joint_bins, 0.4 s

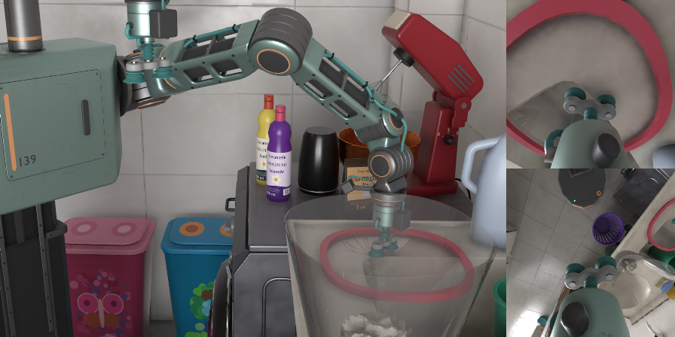R joints 156 -2 54 82 67 -70 -14, 458 -24 423, 0 0 -100, 0 100 0, 40. L joints 112 5 -43 87 -41 -24 -3, 537 480 14, 0 1 -100, 0 100 1, 0. Torso joints 756. Camera 1210 -573 611, -67 67 -33, 71 71 1

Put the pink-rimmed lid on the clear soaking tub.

128 129 129 129 128 129 128 255 140 125 124 134 125 120 127 0 128
